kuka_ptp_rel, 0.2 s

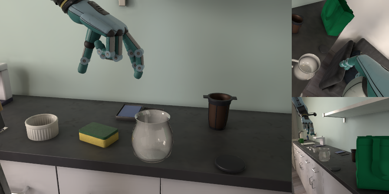R joints -67 29 36 123 117 -63 -34, 256 398 243, 0 0 -100, 100 0 0, 96, tips 15 -12 123, 24 104 125, 6 106 125, -10 40 68, -21 39 60. Torso joints 783. Camera 440 -170 395, -18 92 -34, 98 19 0

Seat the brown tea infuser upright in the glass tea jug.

PTP_REL {A1 2.54, A2 0.45, A3 0.14, A4 -0.70, A5 -1.76, A6 3.33, A7 -4.30}
GRIP(88.5)
SET_thumb({thumb_x 0.1, thumb_y 6.8, thumb_z 0.6})
SET_index({index_x 0.1, index_y -2.6, index_z 0.1})
SET_middle({middle_x 0.0, middle_y -6.9, middle_z 0.0})
